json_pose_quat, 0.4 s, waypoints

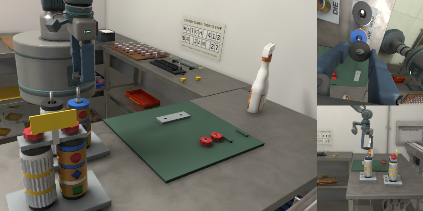R 503 -320 230, -10 5 -99, -90 42 11, 53. Camera 1083 -844 477, -48 78 -41, 83 55 7
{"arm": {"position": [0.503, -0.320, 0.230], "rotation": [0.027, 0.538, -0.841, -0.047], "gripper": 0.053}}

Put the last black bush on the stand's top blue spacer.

{"arm": {"position": [0.506, -0.341, 0.220], "rotation": [0.029, 0.539, -0.841, -0.045], "gripper": 0.039}}
